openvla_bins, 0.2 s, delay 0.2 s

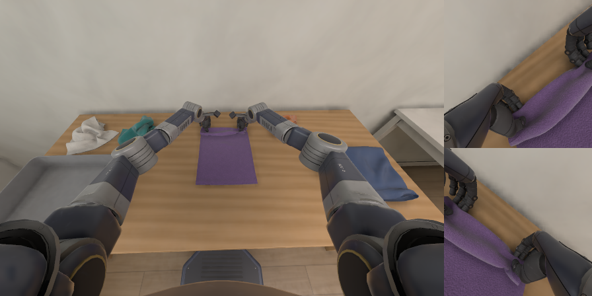R 105 -108 861, -9 64 76, -13 -76 63, 4, tips 17 42 120, 21 59 123, 4 63 123, -13 63 122, -27 65 109. L -84 -113 863, 8 64 76, -11 76 -64, 17, tips 15 -32 123, 21 -64 125, 4 -65 125, -12 -63 122, -28 -65 109. Base. Head 0 52. Camera 1428, 0 -62 -79

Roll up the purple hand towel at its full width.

128 127 128 126 129 127 0 129 130 127 128 126 127 128 126 128 128 126 128 128 126 128 128 127 128 127 128 128 0 130 112 119 127 138 124 128 133 126 128 129 128 128 129 128 128 128 128 128 128
